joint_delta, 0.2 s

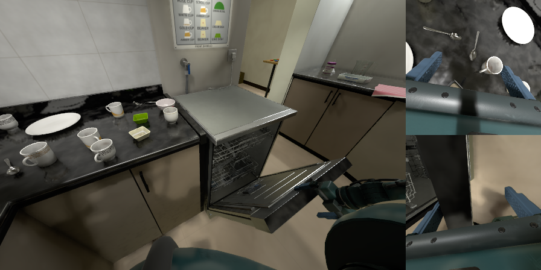R joints -8 110 -59 108 31 10 135, 277 -502 684, 43 19 -89, -79 -40 -46, 110. L joints 89 80 -61 118 59 -102 80, 447 462 1043, 52 45 -72, 75 -64 15, 110. Torso joints 282. Base. Head -14 37. Camera 114 -21 1224, 78 -19 -60, -24 -97 0

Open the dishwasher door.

R578474379500528495436500 B500500500 E501500
